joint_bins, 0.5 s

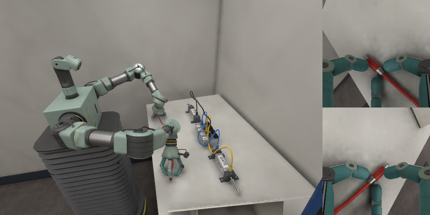R joints 97 32 -118 97 -138 125 6, 476 -308 9, -15 -56 -82, -95 -16 28, 28, tips 0 -21 132, 19 11 132, -19 12 132. L joints 105 25 -130 100 -122 109 16, 469 283 9, -12 56 -82, 93 -23 -29, 28, tips 0 22 132, 19 -11 133, -19 -11 132. Torso joints 287. Base. Camera 419 -860 718, 7 87 -49, 99 -13 -9

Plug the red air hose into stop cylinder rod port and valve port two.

128 128 128 126 128 127 127 29 128 134 128 123 125 128 133 126 129 128 128 128 127 128 128 127 27 128 122 128 122 132 129 133 131 128 128 128 128 128
